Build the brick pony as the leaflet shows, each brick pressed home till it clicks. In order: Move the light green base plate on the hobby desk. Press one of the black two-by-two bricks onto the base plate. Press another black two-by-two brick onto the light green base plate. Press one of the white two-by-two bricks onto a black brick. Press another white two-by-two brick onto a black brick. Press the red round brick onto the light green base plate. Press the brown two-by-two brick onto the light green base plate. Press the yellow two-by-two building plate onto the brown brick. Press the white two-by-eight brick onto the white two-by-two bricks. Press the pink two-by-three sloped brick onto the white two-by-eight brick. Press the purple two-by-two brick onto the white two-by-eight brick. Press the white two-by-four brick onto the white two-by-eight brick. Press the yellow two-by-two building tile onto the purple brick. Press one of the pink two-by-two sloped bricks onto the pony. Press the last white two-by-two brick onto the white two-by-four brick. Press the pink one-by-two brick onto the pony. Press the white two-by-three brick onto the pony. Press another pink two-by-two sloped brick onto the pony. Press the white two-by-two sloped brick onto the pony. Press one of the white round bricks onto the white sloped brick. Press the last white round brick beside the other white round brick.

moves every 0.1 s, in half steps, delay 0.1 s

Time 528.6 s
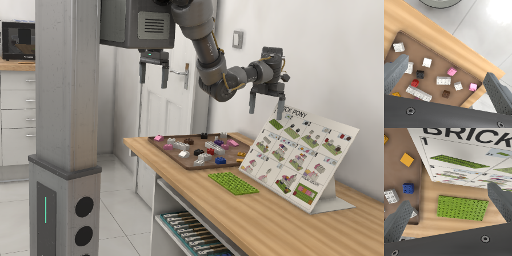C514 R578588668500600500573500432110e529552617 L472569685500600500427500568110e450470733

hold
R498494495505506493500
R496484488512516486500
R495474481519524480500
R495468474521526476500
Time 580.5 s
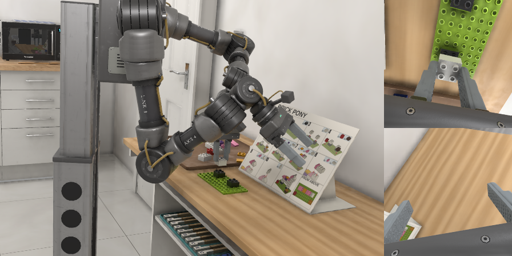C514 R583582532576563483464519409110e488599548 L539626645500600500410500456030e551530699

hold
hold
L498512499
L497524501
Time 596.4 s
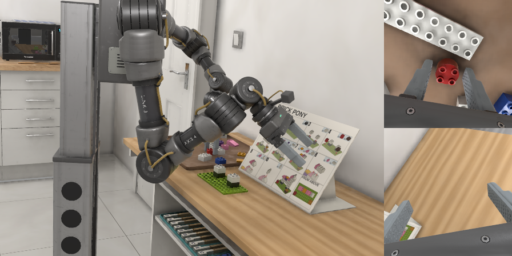C514 R583582532576563483464519409110e488599549 L534640715501600500560499420045e507532755

L498500499500500500460
L500500500500500500460
L500500500500500500460
L500500500500500500490
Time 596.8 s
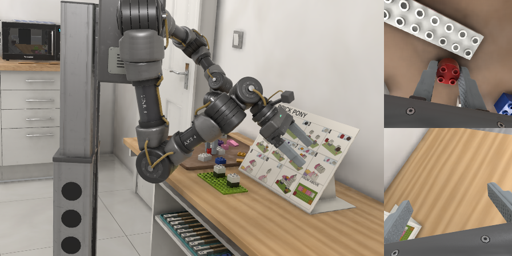C514 R583582532576563483464519409110e488599548 L534640715501600500560499420030e507532755

L500500500500500500490
L500500500500500500490
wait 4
L500476500
L500450496e501468509
L497434475500502500500
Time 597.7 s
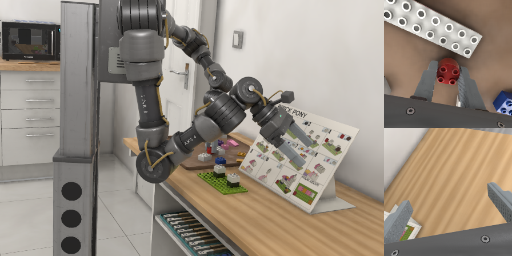C514 R583582532576563483464519409110e488599548 L534637715501600500560499420030e507531756

L493436449502504501500
L489456422502506501500
L488476402499508502500
L488490391499508502500
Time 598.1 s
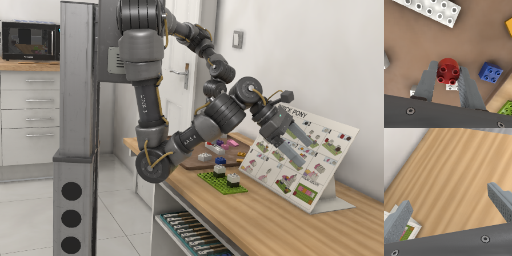C514 R582582532576563483464519409110e488599548 L532626704501600500558500418030e511526754

L487494389500508500500e585524425
L485496390500508500500e586522416
L485494390500510500500
L486496393500510500500e584514390
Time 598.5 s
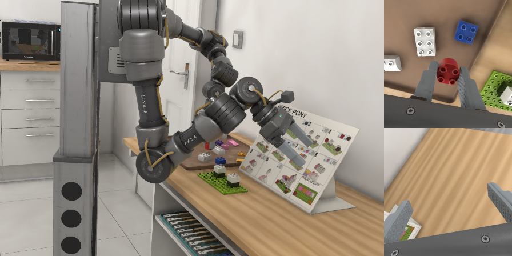C514 R583582532576563483464519409110e488599548 L529625681501600500553500415030e528531739

L486498391499508502500e582502378
L486500391499508502500e572502372
L487500395500508500500e564494366
L486504412500506500500e545496385
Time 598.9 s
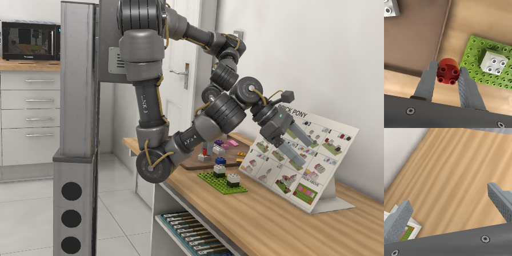C514 R583582532576563483464519409110e488599548 L526625659500600500547500412030e544533715

L491508433500506500500
L494516463
L499522487
L500524500
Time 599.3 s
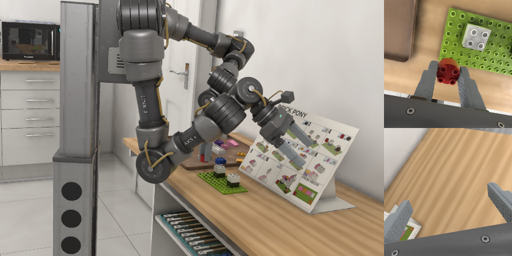C514 R583582532576563483464519409110e488599549 L524627647500600500544500410030e550534697

L499524502
L499522502
L500520500
hold
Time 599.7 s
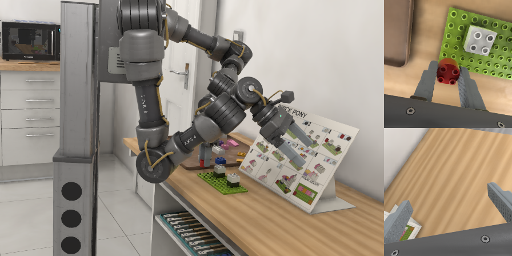C514 R583582532576563483464519409110e488599549 L525632647500600500544500410030e549538697

L500504500
hold
hold
L500512500
L499522502
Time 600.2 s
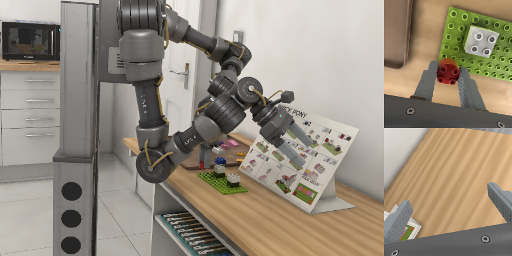C514 R583582532576563483464519409110e488599549 L525633647500600500544500410030e548539697

L497526501
L497522501
L500516500
L500512500
